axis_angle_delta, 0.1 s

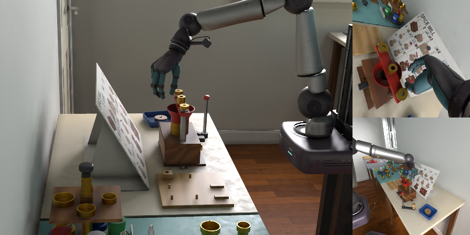R 556 -22 200, 0 0 -100, 79 62 0, 34, tips 15 24 124, 24 72 126, 7 73 125, -10 41 66, -21 39 60. Base. Camera 776 1777 801, -13 -93 -35, -99 12 4

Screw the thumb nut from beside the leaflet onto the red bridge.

position: -0.7 -2.9 0.0; rotation: 0.18 -0.96 0.21 0.2; gripper: 3.4; thumb: 0.0 -0.1 0.0; index: 0.0 0.0 0.0; middle: 0.0 0.0 0.0; little: 0.0 0.0 -0.1
base: 0.0 0.0 0.0
